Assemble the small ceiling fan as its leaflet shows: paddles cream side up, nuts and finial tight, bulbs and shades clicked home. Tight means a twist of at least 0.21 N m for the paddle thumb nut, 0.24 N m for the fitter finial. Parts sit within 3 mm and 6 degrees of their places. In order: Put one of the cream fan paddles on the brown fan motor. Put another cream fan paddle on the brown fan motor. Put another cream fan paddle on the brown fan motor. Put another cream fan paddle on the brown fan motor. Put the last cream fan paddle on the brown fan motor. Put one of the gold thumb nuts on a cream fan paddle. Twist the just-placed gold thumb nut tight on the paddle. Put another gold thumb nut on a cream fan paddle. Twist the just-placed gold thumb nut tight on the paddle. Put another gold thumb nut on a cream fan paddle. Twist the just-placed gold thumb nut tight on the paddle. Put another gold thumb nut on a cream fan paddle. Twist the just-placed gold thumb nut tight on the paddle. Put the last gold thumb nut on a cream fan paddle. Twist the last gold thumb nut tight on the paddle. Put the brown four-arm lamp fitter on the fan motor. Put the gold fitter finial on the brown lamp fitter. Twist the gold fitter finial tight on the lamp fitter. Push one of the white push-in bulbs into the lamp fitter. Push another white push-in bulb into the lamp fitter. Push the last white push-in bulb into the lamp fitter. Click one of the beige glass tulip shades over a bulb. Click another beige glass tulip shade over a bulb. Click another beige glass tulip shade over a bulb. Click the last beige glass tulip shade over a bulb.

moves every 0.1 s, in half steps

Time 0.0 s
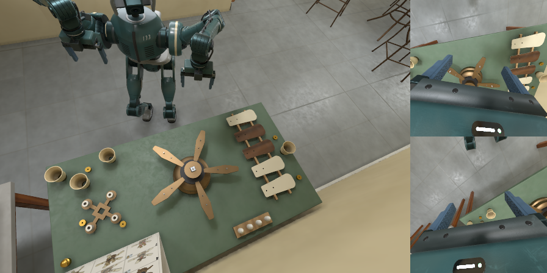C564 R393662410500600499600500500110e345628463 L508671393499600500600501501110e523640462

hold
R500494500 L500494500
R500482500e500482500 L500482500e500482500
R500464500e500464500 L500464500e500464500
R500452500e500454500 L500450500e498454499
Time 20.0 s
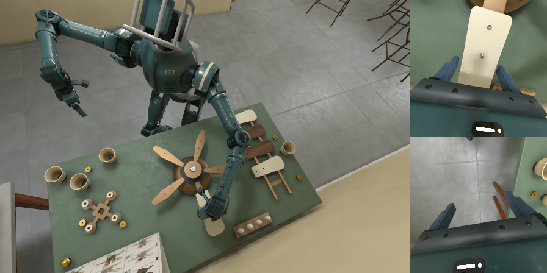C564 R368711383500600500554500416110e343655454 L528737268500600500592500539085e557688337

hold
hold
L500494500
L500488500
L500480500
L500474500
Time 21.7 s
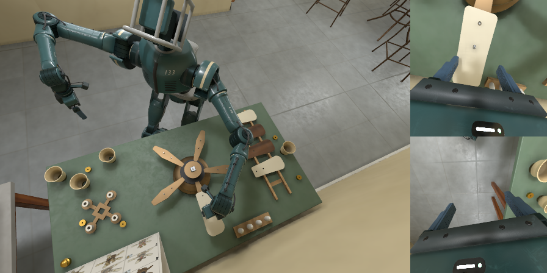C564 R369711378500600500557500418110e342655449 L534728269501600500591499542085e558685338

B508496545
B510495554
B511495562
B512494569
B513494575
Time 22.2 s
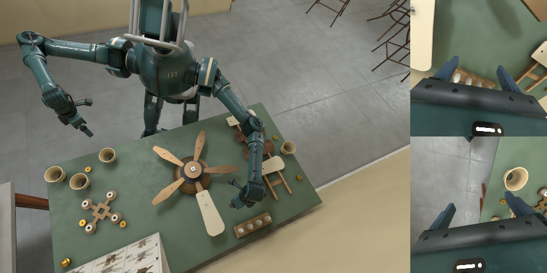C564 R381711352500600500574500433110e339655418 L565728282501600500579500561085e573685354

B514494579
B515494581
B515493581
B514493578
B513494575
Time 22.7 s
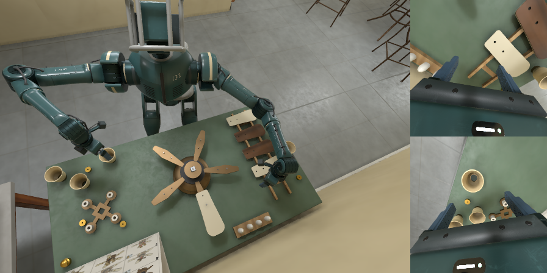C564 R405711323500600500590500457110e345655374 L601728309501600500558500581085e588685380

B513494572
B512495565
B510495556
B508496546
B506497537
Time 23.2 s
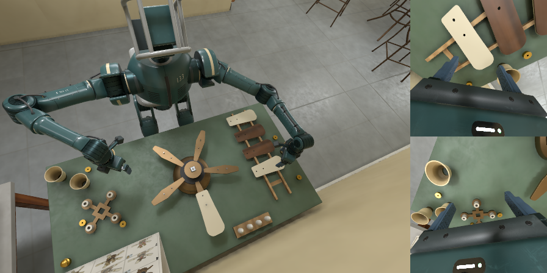C564 R427711306500600500597500477110e359655342 L622728334500600500540500592085e594685402

B504498526
B502499514
hold
hold
hold
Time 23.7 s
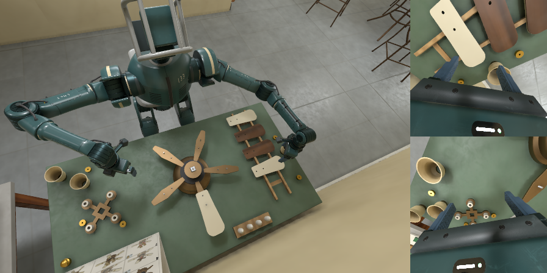C564 R431711304500600500598500480110e363655335 L625728339500600500536500593085e595685408

hold
L494508493500490500505
L487518486500474500500
L476532475500452500500
L467544464500434500500
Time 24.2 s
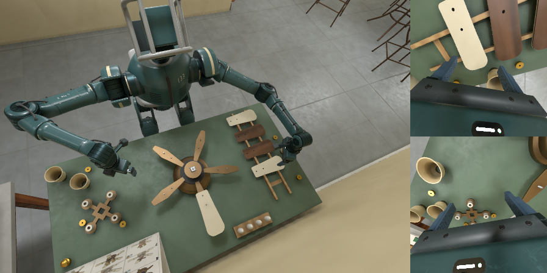C564 R431711304500600500598500480110e363655335 L621733335500600500512500599090e594686406

L461552458500426500500
L462550460498428499500
L469538470498444499500
L480524481500464500500
L491510490500482500500
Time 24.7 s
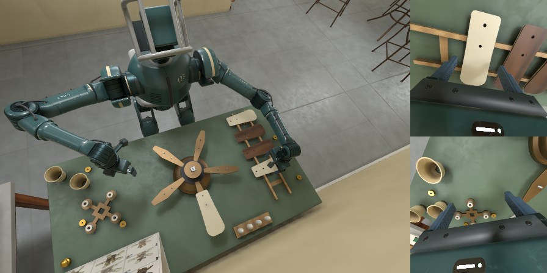C564 R431711304500600500598500480110e363655335 L614743327500600500463500593090e591692400

hold
hold
L502500501500500500500
hold
L500502500
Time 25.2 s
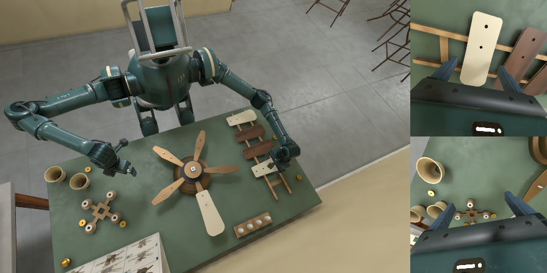C564 R431711304500600500598500480110e363655335 L614743327500600500462500593090e591693399

L500510500
L500524500
L500540500
L500552500
L500548500e496512500
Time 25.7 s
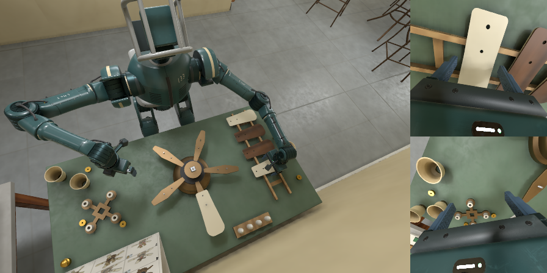C564 R431711304500600500598500480110e363655335 L614752327500600500462500593090e590696399

L501532498
L500514500
hold
L500500500
L500500500500500500460
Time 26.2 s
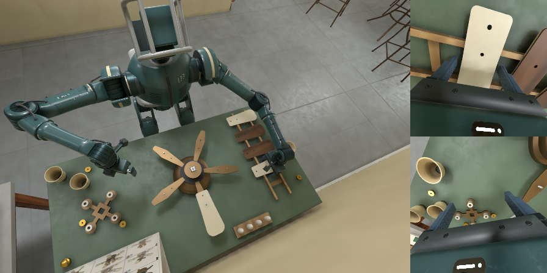C564 R431711304500600500598500480110e363655335 L614755327500600500462500593090e589697399

L500500500500500500460
L500500500500500500460
L500500500500500500460
L500500500500500500490
L500500500500500500490
L500500500500500500490
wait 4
L500496500
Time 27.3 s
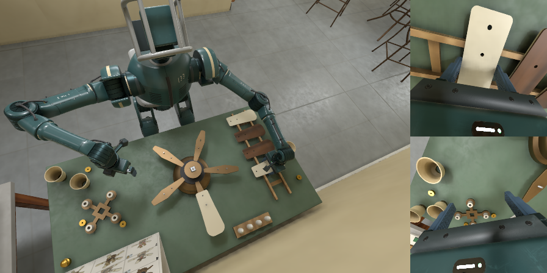C564 R431711304500600500598500480110e363655335 L614755327500600500462500593070e589697399

L500490500
L500480500
L498472499
L491462501500502500500
L481452503500504500500
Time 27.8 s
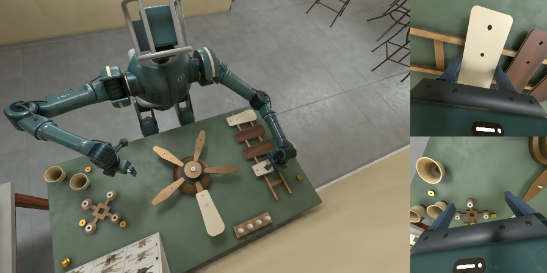C564 R431711304500600500598500480110e363655335 L612748327500600500463500593070e590695399

L461438505500506500500
L440432509500510500500
L415430512500514500500
L398432516500516500500e510486517
L386442517502516501500e507484509
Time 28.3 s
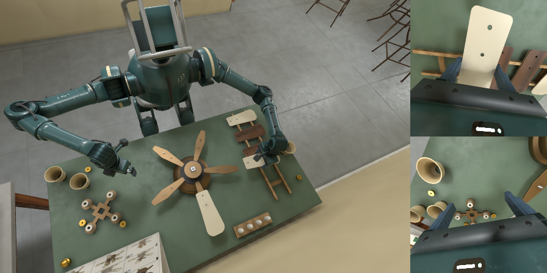C564 R431711304500600500598500480110e363655335 L592730331501600499474501597070e593691405

L377454518501516503500e503488499
L374472516501516503500e500484494
L374484516500516500500e498482488
L386500517502514501500e496482483
L401512514501514503500e493494480
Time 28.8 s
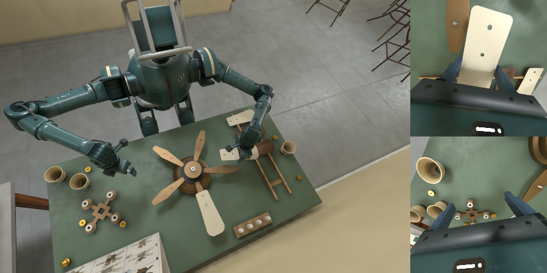C564 R431711304500600500598500480110e363655335 L561726336501600500487500599070e593687403

L430514507501510503500
L455512505
L480506502500502500500
L493504501
hold
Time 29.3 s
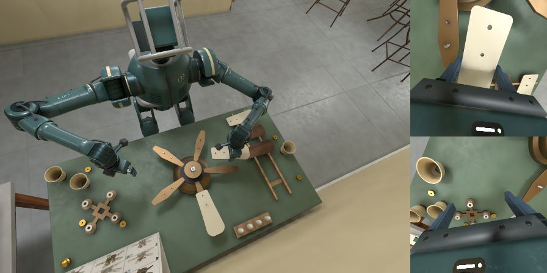C564 R431711304500600500598500480110e363656335 L553728337500600500491500600070e592688400

L500500500
L501500498
L504500484
L508500466
L514498441499500502500
L517500423
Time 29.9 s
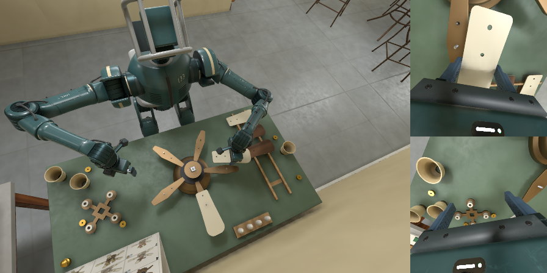C564 R431711304500600500598500480110e363656335 L555728330499600500491500600070e590688396

L517504429
L514508447
L507512473
L502516490500500500500
L501520498
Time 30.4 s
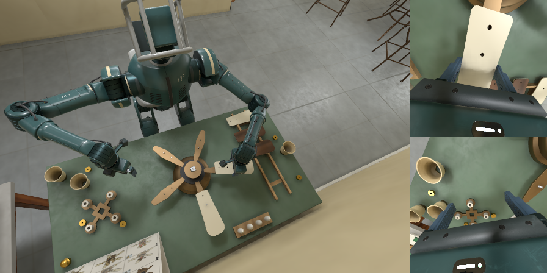C564 R431711304500600500598500480110e363656335 L557731319499600500491500600070e585688388

L500522500
L500524500
L500522500
L500518500
L500512500
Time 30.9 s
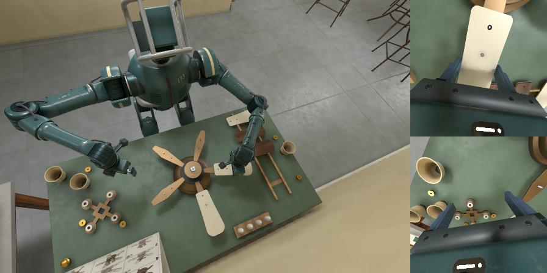C564 R431711304500600500598500480110e363656335 L557736318499600500491500600070e585691389

hold
hold
hold
L500500500500500500515
hold
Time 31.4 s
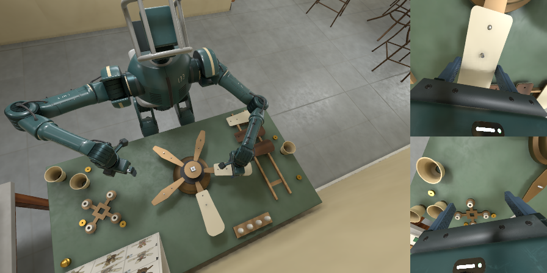C564 R431711304500600500598500480110e363656335 L557737318499600500491500600079e585691389

hold
hold
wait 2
L500496500
L500490500
L500478500
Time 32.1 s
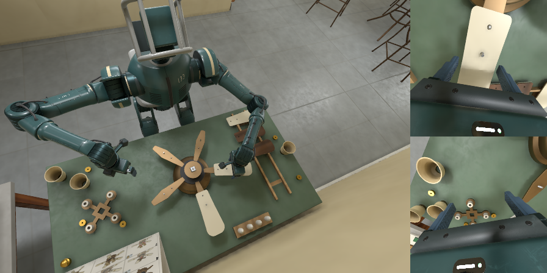C564 R431711304500600500598500480110e363656335 L557736319499600500491500600085e585691389

L500470504
L504468517500498500500
L509470536500496500505e521482528
L518476566500494500500
L526486593500490500500
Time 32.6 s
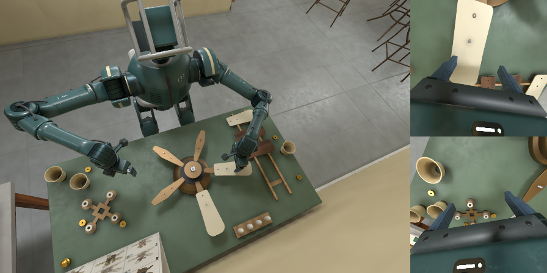C564 R431711304500600500598500480110e363655335 L560728329499600499488501599090e589687395

L533500618500488500500
L534512631500488500500
L534524636502486501500
L535532634502486501500
L535538634502488501500
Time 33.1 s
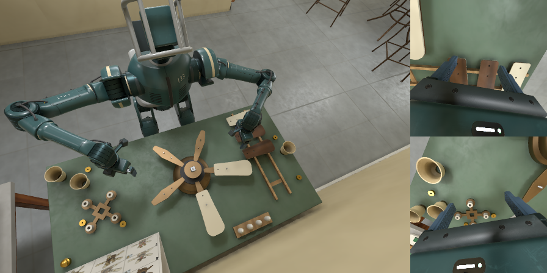C564 R431711304500600500598500480110e363656335 L569733363499600499476501597090e599687429

L536538637502488501500
L534534636502486501500
L534530631502486501500
L532526624502488501500
L528520608502490501500e441442603
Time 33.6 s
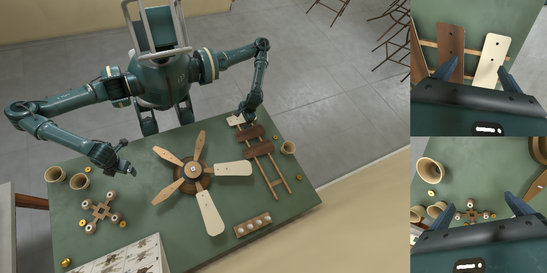C564 R431711304500600500598500480110e363656335 L578741396499600499465500594090e590671467

L519512578
L512508549500496500500
L505504524
hold
hold
hold
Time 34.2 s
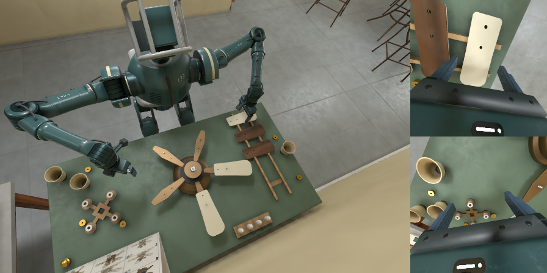C564 R431711304500600500598500480110e363655335 L581743405498600499462500593090e583665478

L500512500
L500524500
L501542498
L501552498
L500546500
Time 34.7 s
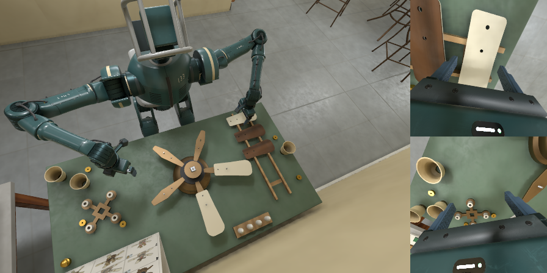C564 R431711304500600500598500480110e363655335 L581751405498600499462500593090e585666475

L500530500
L500514500
L500506500
hold
L500500500500500500460
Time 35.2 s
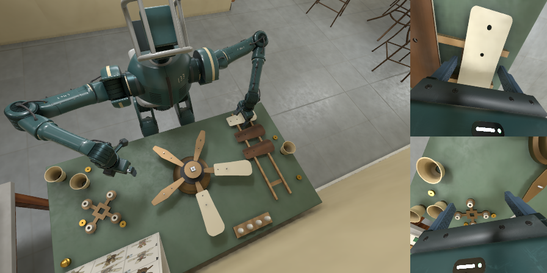C564 R431711304500600500598500480110e363655335 L581755405498600499462500593090e586667474

L500498500500500500460
L500498500500500500460
L500500500500500500460
L500500500500500500460
L500500500500500500490
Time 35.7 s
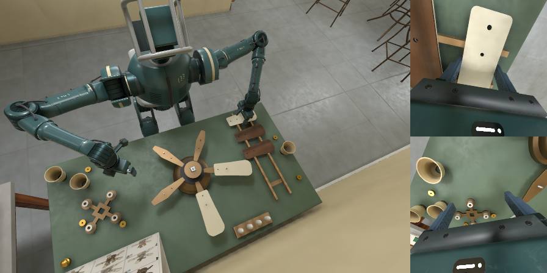C564 R431711304500600500598500480110e363655335 L581755405498600499462500593070e586667474

L500500500500500500490
L500500500500500500490
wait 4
L500496500
L500490500
L500482500
L498474499500502500500
L497468497500510500500
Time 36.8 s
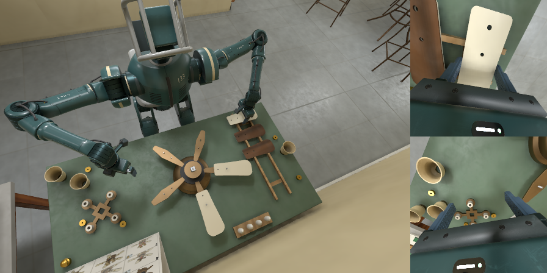C564 R431711304500600500598500480110e363655335 L580751405498600499464500593070e585666475

L493466491500524500500
L485472483502548501500
L479478478502570501500
L473482471502590501500
L469484465502604501500
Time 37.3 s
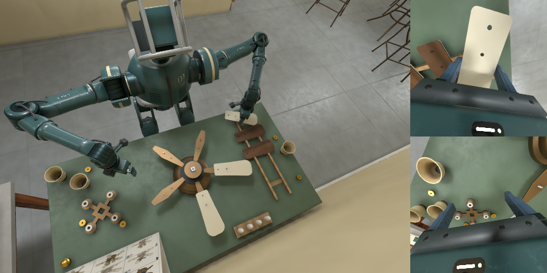C564 R431711304500600500598500480110e363655335 L575744400498600500521500598070e587668472

L468486463502612501500
L468486463500614500500
L468486463500612500500
L468484463500612500500
L468482463502614501500
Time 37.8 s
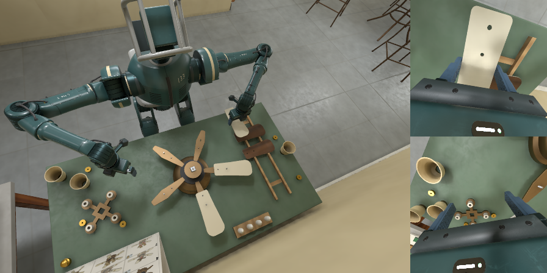C564 R431711304500600500598500480110e363655335 L567740390500600501595500532070e594675461

L469480465502612501500
L469480465500612500500
L470480463500612500500e517520444
L470480463500612500500e511520442
L470478463500612500500e510518441
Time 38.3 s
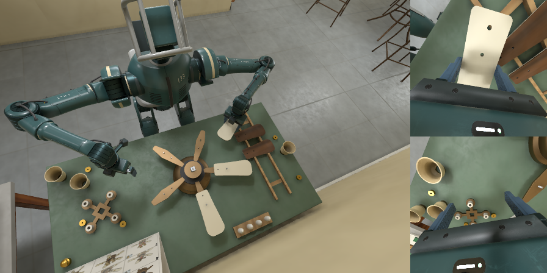C564 R431711304500600500598500480110e363656335 L559735381501600500576500435070e598682447

L468480467502612501500e508516440
L469480465500612500500
L468480463500614500500
L470480463500612500500
L469484465502612501500
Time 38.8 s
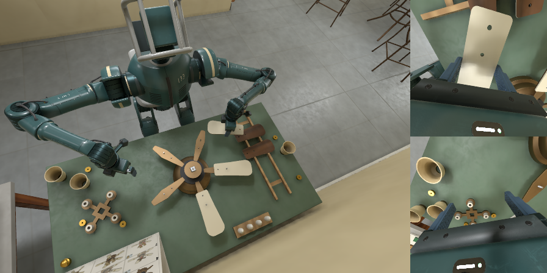C564 R431711304500600500598500480110e363656335 L551729372501600499484499401070e599686430

L467488464502614501500
L466492462500614500500
L466496462500612500500
L466498462502612501500e488504441
L466500462502610501500e485502442
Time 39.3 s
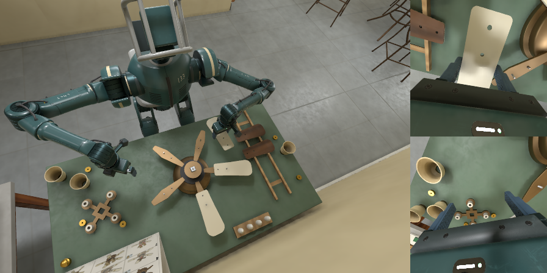C564 R431711304500600500598500480110e363655335 L542728362500600500407500463070e596689414

L469500465499600502500e484502450
L475500472499586502500
L483500480500562500500
L488500488500540500500
L494500493500518500500
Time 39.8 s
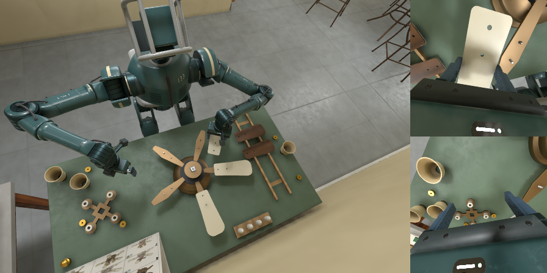C564 R431711304500600500598500480110e363655335 L536728356499600500402499521070e593689404

L499498497500506500500
hold
hold
L484500506e499490493
L467500512e498478484
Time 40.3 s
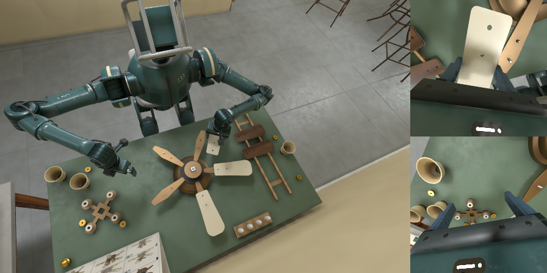C564 R431711304500600500598500480110e363655335 L534728357499600500403499522070e593689403

L441500521
L426502527500502500500
L431504525
L448508519
L471514512
